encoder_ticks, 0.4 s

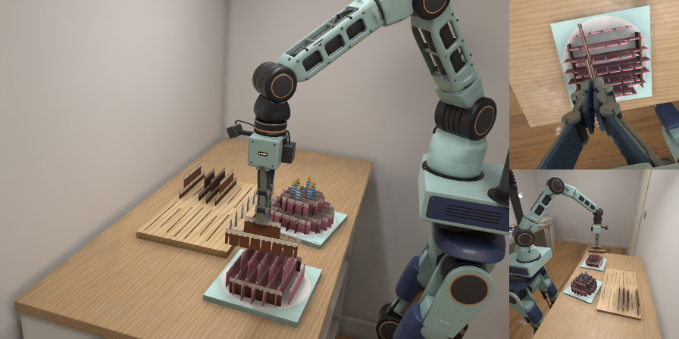R joints -49 36 -8 89 6 55 39, 426 375 192, 1 0 -100, 1 -100 0, 1. Torso joints 433. Base. Camera 212 1281 669, 24 -90 -37, -96 -28 6
1486,2452,1953,3062,2112,2678,2488,1,433,0,0,2048

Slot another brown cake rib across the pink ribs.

1452,2473,1944,3039,2121,2682,2570,0,433,0,0,2048
